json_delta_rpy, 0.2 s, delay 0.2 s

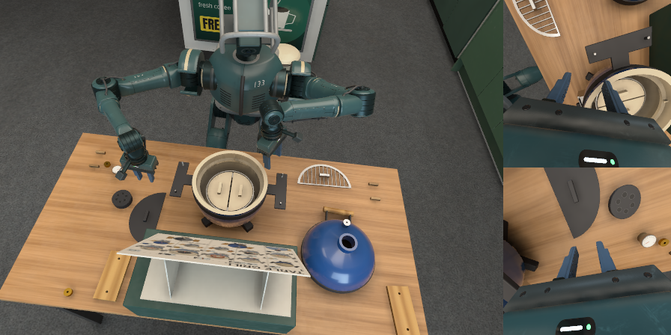R 470 -306 892, 0 0 -100, -8 -100 0, 34. L 399 140 996, 9 14 -99, 88 -48 1, 58. Base. Camera 1036 83 1879, -56 -1 -83, -10 99 5

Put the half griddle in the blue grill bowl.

{"right": {"position": {"x": 34.6, "y": 0.2, "z": -17.5}, "rotation": {"roll": 0.0, "pitch": -0.2, "yaw": 1.7}}, "left": {"position": {"x": -33.5, "y": 38.0, "z": 0.8}, "rotation": {"roll": -1.9, "pitch": 1.5, "yaw": -11.0}}}
